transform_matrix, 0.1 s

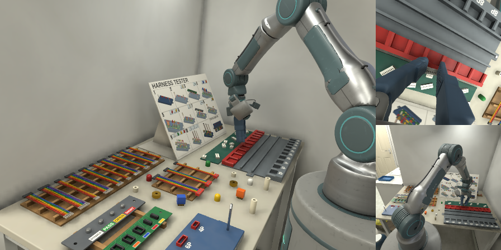R 413 -364 54, -24 8 -97, -7 99 10, 24. Base. Camera 165 756 466, 38 -87 -31, -90 -42 8
matrix: -0.967 -0.072 -0.244 0.413 -0.095 0.992 0.084 -0.364 0.236 0.105 -0.966 0.054; gripper: 0.024
base: 0.000 0.000 0.000

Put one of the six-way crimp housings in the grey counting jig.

matrix: -0.972 0.032 -0.234 0.390 0.008 0.995 0.102 -0.401 0.236 0.098 -0.967 0.049; gripper: 0.018
